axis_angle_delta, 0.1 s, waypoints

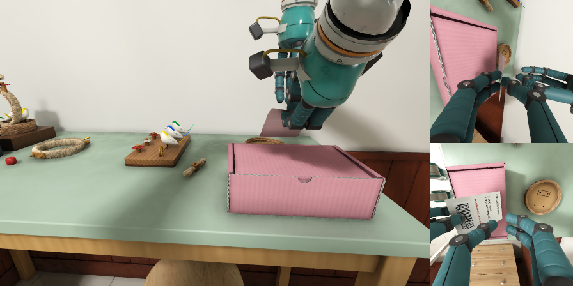R 615 -105 182, 0 0 -100, 100 0 0, 13, tips 0 -15 145, 12 15 146, -12 15 146. L 530 -93 168, 82 1 -58, 58 1 82, 0, tips 0 7 146, 12 -7 147, -12 -7 147. Base. Head 5 19. Camera 197 7 223, 94 8 -32, 8 -100 0

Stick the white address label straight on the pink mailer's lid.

right position: -0.1 -0.1 0.1; gripper: 1.3; thumb: 0.0 0.0 0.0; index: 0.0 0.1 0.0; middle: 0.0 0.1 0.0
left position: 0.0 -0.3 -0.1; rotation: -0.61 -0.38 -0.69 0.2; gripper: 0.1; thumb: 0.0 -0.4 -0.2; index: 0.0 0.4 -0.1; middle: 0.0 0.3 -0.1
base: 0.0 0.0 0.0
head: -0.4 -0.2
